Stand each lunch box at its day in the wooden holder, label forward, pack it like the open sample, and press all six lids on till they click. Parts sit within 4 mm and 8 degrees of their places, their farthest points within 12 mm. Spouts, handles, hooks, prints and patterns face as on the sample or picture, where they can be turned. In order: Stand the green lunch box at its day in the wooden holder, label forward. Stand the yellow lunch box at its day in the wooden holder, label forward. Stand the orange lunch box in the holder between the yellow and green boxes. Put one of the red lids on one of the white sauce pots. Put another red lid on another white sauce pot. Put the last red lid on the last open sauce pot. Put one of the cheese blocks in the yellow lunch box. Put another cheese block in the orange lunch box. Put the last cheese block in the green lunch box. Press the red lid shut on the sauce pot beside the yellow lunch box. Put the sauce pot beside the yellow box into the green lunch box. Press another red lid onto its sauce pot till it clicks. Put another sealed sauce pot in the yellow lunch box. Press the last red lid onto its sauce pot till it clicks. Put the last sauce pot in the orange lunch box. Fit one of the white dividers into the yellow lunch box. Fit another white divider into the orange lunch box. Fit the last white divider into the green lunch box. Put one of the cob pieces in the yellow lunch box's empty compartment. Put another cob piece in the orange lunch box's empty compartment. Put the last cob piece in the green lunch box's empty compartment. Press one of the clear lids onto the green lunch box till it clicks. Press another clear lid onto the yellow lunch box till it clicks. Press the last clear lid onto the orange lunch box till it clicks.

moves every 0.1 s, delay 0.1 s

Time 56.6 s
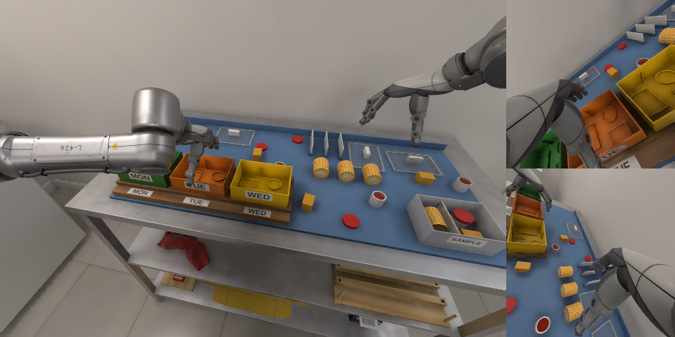C542 R580569362500600500443500582103t509490633i525612635m506613635r489613631e646540273 L466596363500600500479500402103t507525626i525373625m507373626r489372622e376553309 E500542

L499494499
hold
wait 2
Lt500499501i498502502m499508502r500502500
Lt501494503i496507505m498539500r498520503
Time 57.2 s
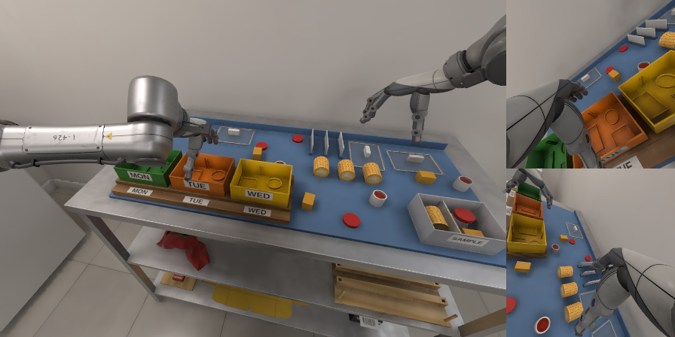C542 R580568362500600500443500582103t509490633i525612635m506613635r489613631e646540273 L466593363499600500479500402103t507525626i525373625m507373626r489372622e376549310 E500542

Lt501489505i493511507m499568479r498565491
Lt502487506i494512507m501563458r500576464
Li496509504m502535459r502553448
Lm501510480r502518465
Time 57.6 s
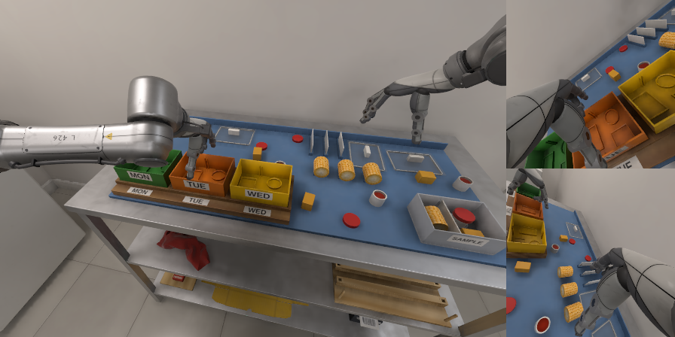C542 R580569362500600500443500582103t509490633i525612635m506613635r489613631e646540273 L466593363499600500479500402086t508515631i518383632m505442605r487439611e376549310 E500542

Lm500502493
Lm500501496r501500494
L500499500t501497501i500502501
L502497503500502500500t501494501i500505501
